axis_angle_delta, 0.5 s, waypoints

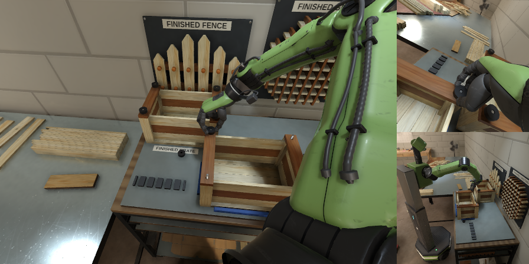R 465 -349 1041, -12 12 -99, 67 75 1, 18, tips 12 30 123, 30 62 125, 6 64 124, -10 43 56. Base. Head -35 47. Camera 115 -48 1517, 56 -39 -73, -58 -82 0

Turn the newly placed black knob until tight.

position: 0.0 0.2 0.1; rotation: -0.26 -0.34 0.90 5.7; gripper: 2.4; thumb: -0.1 -0.3 0.0; index: 0.0 0.3 0.0; middle: 0.0 0.4 0.0; ring: 0.0 0.0 0.0
base: 0.0 0.0 0.0
